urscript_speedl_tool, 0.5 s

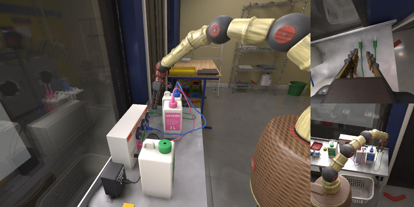R -22 471 948, -22 97 -6, 39 14 91, 28. Camera 539, -2 44 90, 100 5 0

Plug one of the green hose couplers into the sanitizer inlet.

speedl(in_tool([-0.001, 0.000, 0.031, 0.00, 0.00, 0.00]), a=5)
rq_move(201)
